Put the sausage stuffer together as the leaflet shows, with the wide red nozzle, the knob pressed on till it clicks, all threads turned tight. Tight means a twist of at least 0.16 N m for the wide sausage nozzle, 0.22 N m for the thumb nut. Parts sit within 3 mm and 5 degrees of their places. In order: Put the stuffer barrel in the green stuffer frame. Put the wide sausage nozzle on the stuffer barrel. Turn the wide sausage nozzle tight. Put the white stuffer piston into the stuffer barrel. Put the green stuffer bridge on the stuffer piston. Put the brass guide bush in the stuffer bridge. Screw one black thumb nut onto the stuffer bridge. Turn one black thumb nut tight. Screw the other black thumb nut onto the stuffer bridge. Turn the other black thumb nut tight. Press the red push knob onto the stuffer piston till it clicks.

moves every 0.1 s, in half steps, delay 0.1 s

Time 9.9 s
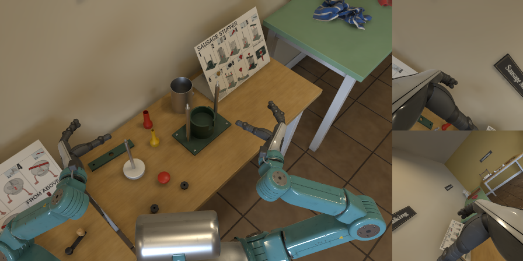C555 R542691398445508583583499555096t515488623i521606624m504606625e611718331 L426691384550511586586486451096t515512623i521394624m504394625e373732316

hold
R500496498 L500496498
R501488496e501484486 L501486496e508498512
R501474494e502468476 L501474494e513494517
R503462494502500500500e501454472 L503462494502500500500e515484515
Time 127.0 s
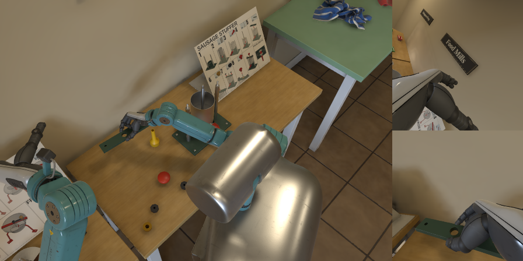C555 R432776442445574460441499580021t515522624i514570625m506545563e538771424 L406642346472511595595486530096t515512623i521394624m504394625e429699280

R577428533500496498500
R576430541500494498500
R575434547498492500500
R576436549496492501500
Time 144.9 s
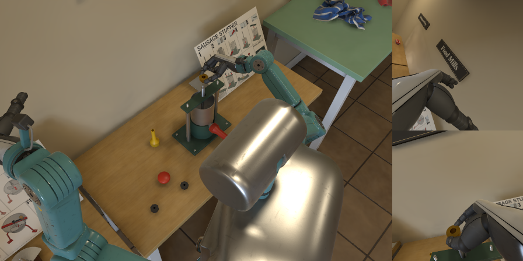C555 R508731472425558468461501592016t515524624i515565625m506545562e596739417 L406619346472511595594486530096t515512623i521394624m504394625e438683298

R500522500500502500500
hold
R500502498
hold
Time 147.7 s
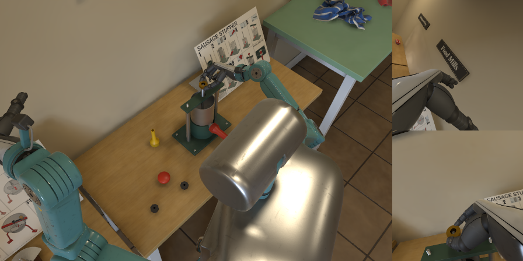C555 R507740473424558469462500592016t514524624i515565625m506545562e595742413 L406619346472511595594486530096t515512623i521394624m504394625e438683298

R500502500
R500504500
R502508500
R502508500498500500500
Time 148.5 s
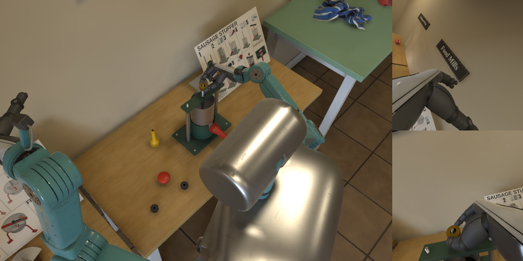C555 R507743473424558469462500592016t514524624i515565625m506545562e595743412 L406619346472511595594486530096t515512623i521394624m504394625e438683298

R500512500
R500512500
R500512500
R502510500
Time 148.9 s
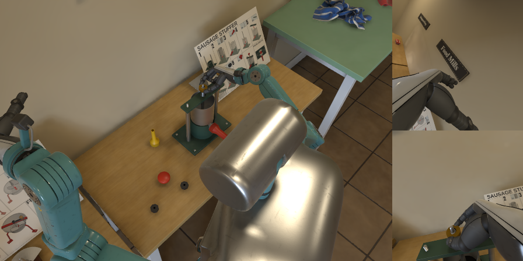C555 R507745473425558469462500592016t514524624i515565625m506545562e595743411 L406619346472511595594486530096t515512623i521394624m504394625e438683298

R502510500
R500512500
R500512502
R500510502
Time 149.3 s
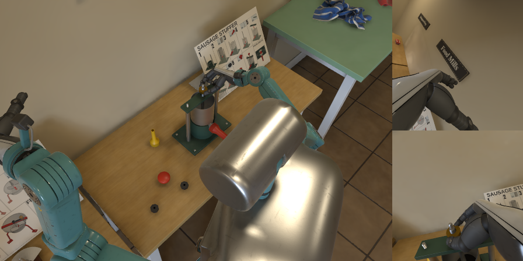C555 R507748473425558469462500592016t514524624i515565625m506545562e595744410 L406619346472511595594486530096t515512623i521394624m504394625e438683298

R500510500
R500510500
R502510500
R502510500
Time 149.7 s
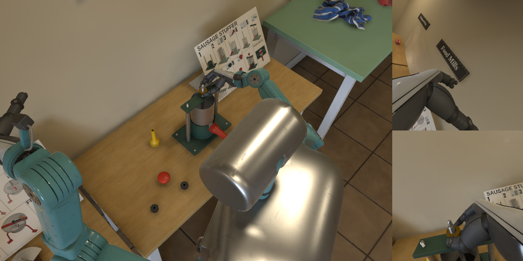C555 R507750473424558469462500592016t514524624i515565625m506545562e594744410 L406619346472511595594486530096t515512623i521394624m504394625e438683298

R500510500
R500510500
R500510500
R500510500
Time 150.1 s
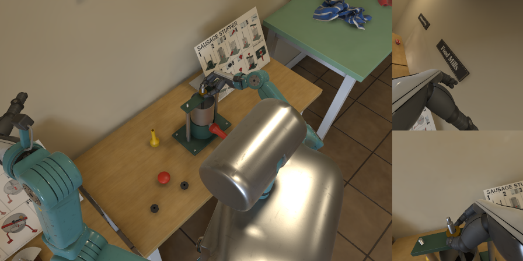C555 R507752473424558469462501592016t514524624i515565625m506545562e594745409 L406619346472511595594486530096t515512623i521394624m504394625e438683298

hold
hold
hold
R502500502t501509498i502491498
Rt500502500i500498500
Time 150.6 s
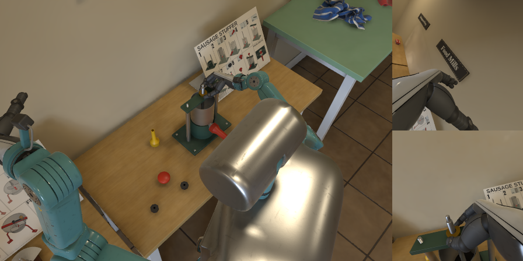C555 R507753473424558469462500592016t514524624i515565625m506545562e594745409 L406619346472511595594486530096t515512623i521394624m504394625e438683298

R502498500t500499500i500501500
R504494501t500499500i500501500
R511484504t500498500i500502500
R521472508t500498500i500502500
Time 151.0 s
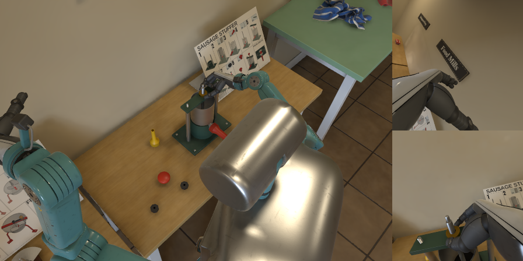C555 R508752473424558469462500593019t514522625i515567625m506545562e595744409 L406619346472511595594486530096t515512623i521394624m504394625e438683298

R528458511t500494500i500508500m500499503
R534450514t501489500i500513500m500498507
R537446517t501485500i500517500m500498508
R536446515500498498500i500515500m500499507
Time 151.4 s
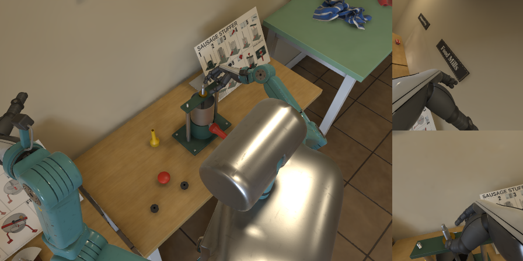C555 R514743476424558469462500593032t515514625i515577626m506543567e598741412 L406619346472511595594486530096t515512623i521394624m504394625e438683298

R523454506503494496500m500501505
R503464494507490495500
R476478477510486492500
R452488461508484489500m500500501
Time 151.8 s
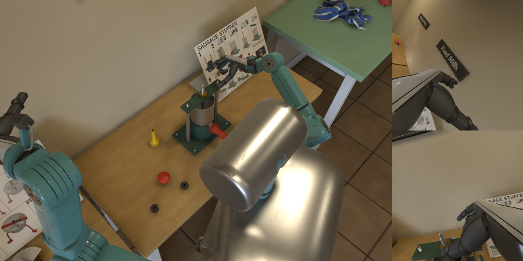C555 R518734476428561467458498591047t515504625i515589626m506544573e600737416 L406619346472511595594486530096t515512623i521394624m504394625e438683298

R433502445508484487500
R423514433509482485500
R420524428511480484500
R422532426511480484500
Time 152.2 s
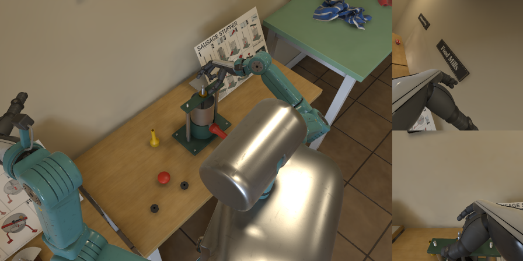C555 R504736464439570463446498584047t515504625i515589626m506544574e598735421 L406619346472511595594486530096t515512623i521394624m504394625e438683298

R427538423512480482500
R431542422512480482500
R437546421514478482500
R442550420514476482500
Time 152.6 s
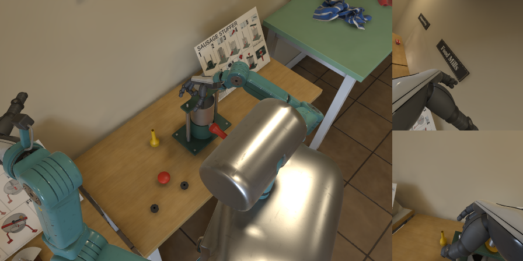C555 R489745448454580462434499575047t515504625i515589626m506544574e592733429 L406619346472511595594486530096t515512623i521394624m504394625e438683298

R446554419516476481500
R448558417516476481500
R455560416517474483500
R459560415517472483500
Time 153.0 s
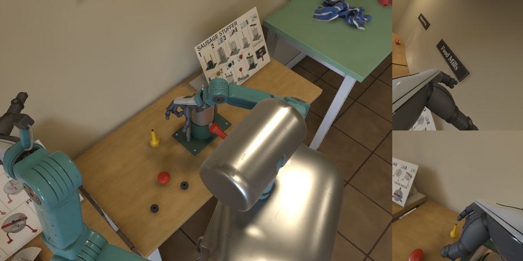C555 R479756431473590465422501563047t515504625i515589626m506544574e580734434 L406619346472511595594486530096t515512623i521394624m504394625e438683298

R466562412517470485500
R468562409519470485500
R473562407521470488500
R475560406520470490500
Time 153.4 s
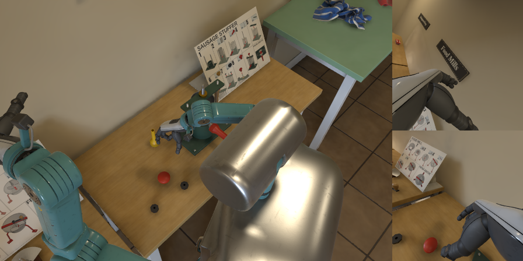C555 R472770413490596474411503546047t515504625i515589626m506544574e566742430 L406619346472511595594486530096t515512623i521394624m504394625e438683298

R477560404518468493500
R477558404517468495500
R477556404519468497500
R477554406518468499500
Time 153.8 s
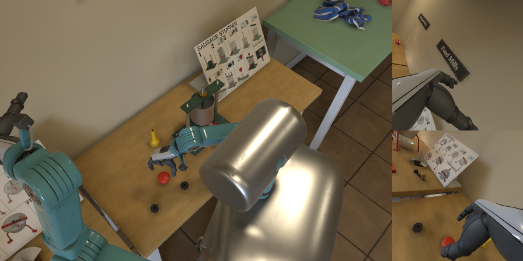C555 R467782394500599487403503525047t515504625i515589626m506544574e556749421 L406619346472511595594486530096t515512623i521394624m504394625e438683298

R477554416516470503500
R476554430514474503500
R482548454510482502500
R488536475506488501500
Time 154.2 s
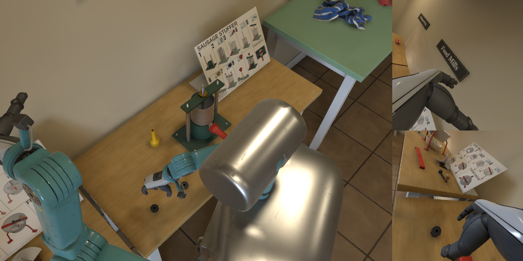C555 R462794378501600498400501505047t515504625i515589626m506544574e549753413 L406619346472511595594486530096t515512623i521394624m504394625e438683298

R494520491
hold
hold
hold
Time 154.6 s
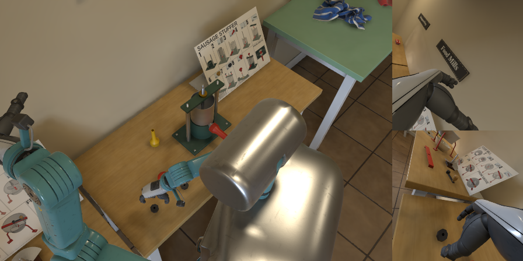C555 R461797376500600500400500501047t515504625i515589626m506544574e549754412 L406619346472511595594486530096t515512623i521394624m504394625e438683298

Ri500501500m500500501
Rt500496500i502505500m499501511
Rt500490500i505510500m498514534
Rt500486499i506511500m499537546
Rt500488498i506511498m501557536
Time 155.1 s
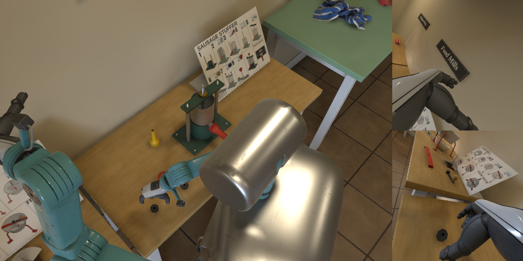C555 R461797376500600500400500501069t515495625i519600626m505557609e549754412 L406619346472511595594486530096t515512623i521394624m504394625e438683298

Ri504506499m502548516
Rm501527502
Rm500510499
Rm500504500
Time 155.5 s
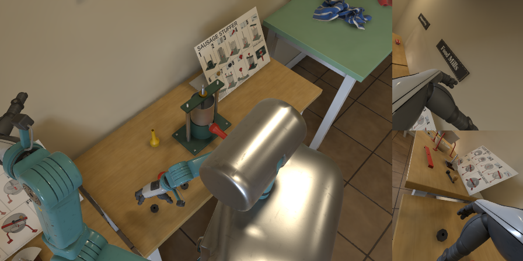C555 R461797376500600500400500501096t515488623i523605624m506605625e549754412 L406619346472511595594486530096t515512623i521394624m504394625e438683298

hold
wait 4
R498508500500492500500t500507502i500495501m500497500
R496516501500486500500t500513502i500490501m500492500
R496522501500482500500t500516501i500486501m500488500
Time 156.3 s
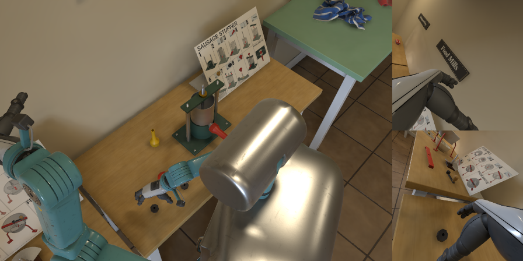C555 R461798376500600500400500498096t515491624i523602625m506605625e548753413 L406619346472511595594486530096t515512623i521394624m504394625e438683298

R496524501500482500500i501488500m500489500
R494524501500480500500t500509500i501489500m500488500
R494524501500480500500t500511500i500489500m500488500
R494528501500480500500t500513500i500489500m500488500
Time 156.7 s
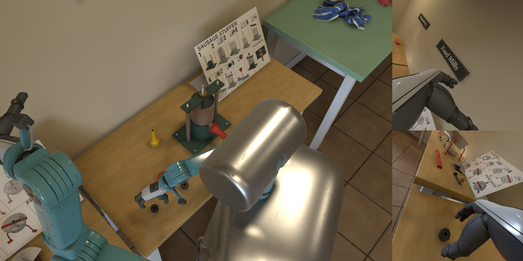C555 R460803376501600500401501484066t515507625i524586626m506590626e547752416 L406619346472511595594486530096t515512623i521394624m504394625e438683298

R494532501500482500500t500511500i500489500m500488500
R496536501500488500500t500509500i500488500m500488500
R498536502498494500500t500509500i500488500m500488500
R500534500t500509500i500494500m500489500
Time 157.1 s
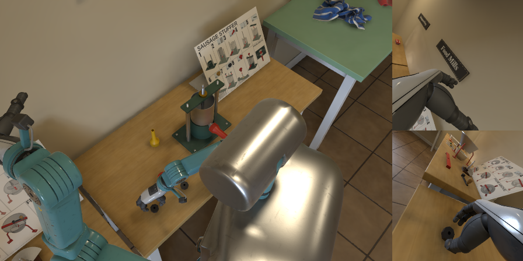C555 R459810377501600500404501474037t515520625i524571626m506574626e545751416 L406619346472511595594486530096t515512623i521394624m504394625e438683298

R500530500500498500500t500504500i500496500m500494500
R500520498t500501499m500499499
Rt501506498i499494498m500498498
Rt501512497i499492498m500496498
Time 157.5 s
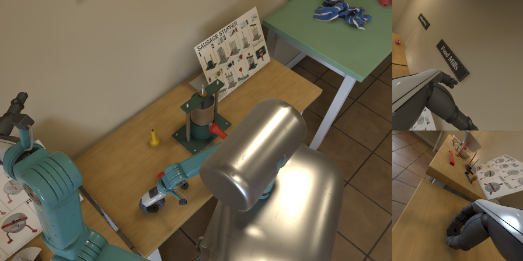C555 R458815377501600500404501472028t515524625i524567626m506567625e544751415 L406619346472511595594486530096t515512623i521394624m504394625e438683298

Rt502515496i499491497m500495498
hold
Rt502512497i499492498m500496499
Rt502510498m500497499
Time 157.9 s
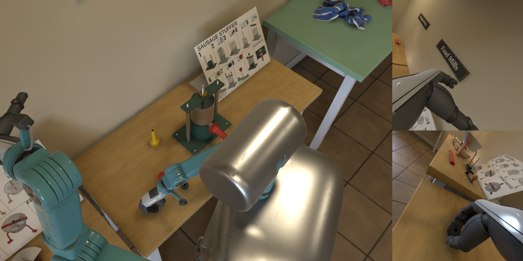C555 R459815376501600500404501473026t515525624i525566625m506566624e545752415 L406619346472511595594486530096t515512623i521394624m504394625e438683298

hold
hold
Rm500497500
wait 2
R500482500
R500460500
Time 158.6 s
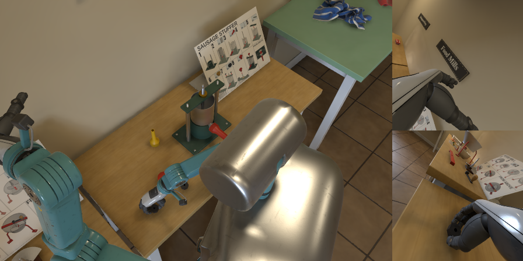C555 R459815376501600500404501472026t515525624i525566625m506566625e545751416 L406619346472511595594486530096t515512623i521394624m504394625e438683298

R500440502500502500500
R499428506500506498500
R495414515501514494500
R493404527501522492500t502512498i498491498
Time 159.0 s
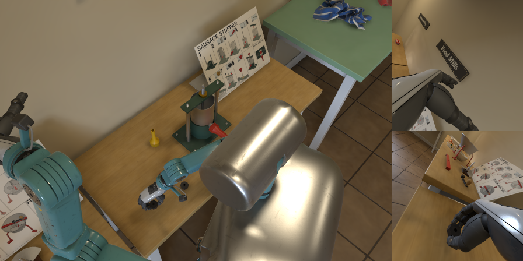C555 R459802377502600500403502475026t515525624i525566625m506566625e544749419 L406619346472511595594486530096t515512623i521394624m504394625e438683298

R500404545502528490500t502514497m500496498
R511410561502532490500t503516496i498490497m500495498e492476533
R525422574500530492500t503514496
R538432580497528495500m500496499
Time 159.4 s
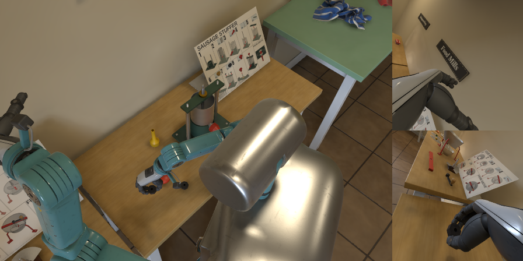C555 R460782387507600500400507496025t515525624i524566626m506566625e543745425 L406619346472511595594486530096t515512623i521394624m504394625e438683298

R547440584496524497500t502513497
R551444585496520499500
R551446585497514504500t502515496
R551446585497512504500
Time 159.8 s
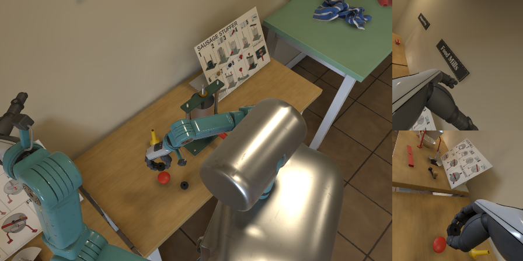C555 R470770405508600496401508512026t515525624i524566625m506565625e556737436 L406619346472511595594486530096t515512623i521394624m504394625e438683298

R549444585497510504500
R547442586499510504500
R543440585501508504500
R541438585501506504500t502510498i499492498m500498499
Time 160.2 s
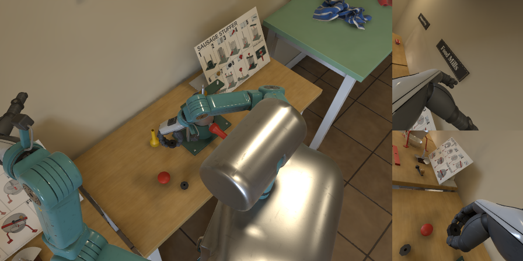C555 R480758422504600494402505519025t515525624i524566625m506566625e571722446 L406619346472511595595486530096t515512623i521394624m504394625e438683298

R537436584501506504500
R533434584502506502500e555402520
R527432582504504501500t502512498e539438507
R524434580506504501500t502514497i498491498m500497499e527484495
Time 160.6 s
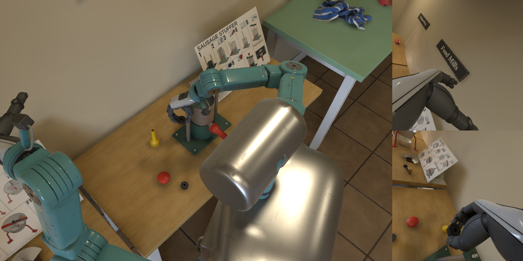C555 R487744440501600495403502523026t515525624i525566626m506566625e582704450 L406619346472511595595486530096t515512623i521394624m504394625e438683298

R519446573506504501500t502515496i498490497m500496498e513500494
R513460561504504501500
R508484546504504499500t502513497m500496499
R504510533504504499500t502514497
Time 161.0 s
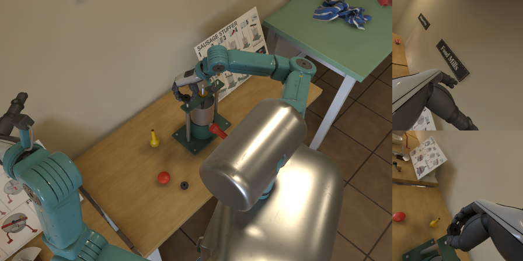C555 R491734454500600498403500525025t515526624i524566626m506566624e585704449 L406619346472511595594486530096t515512623i521394624m504394625e438683298

R503536519t502512497m500497499
R501550506t502510498i498492498m500498500
R500550502500502500500
R500542500
